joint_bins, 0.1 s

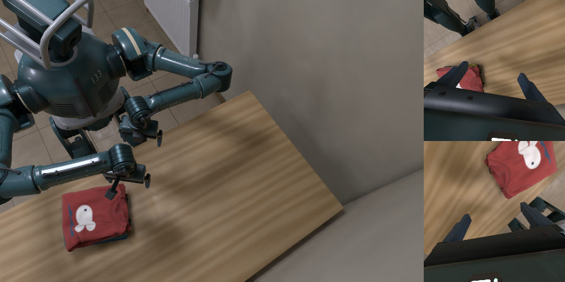R joints 108 13 -98 92 109 -90 -64, 420 -5 1075, -4 -7 -100, -62 -78 8, 109. L joints 96 39 -79 130 105 -94 54, 305 100 1073, -3 -6 -100, 62 78 -7, 110. Torso joints 429. Base. Camera 771 1 2010, -32 30 -90, 54 84 8

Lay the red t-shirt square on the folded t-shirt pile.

129 130 130 134 128 131 137 254 130 131 129 133 130 124 124 255 128 128 128 128
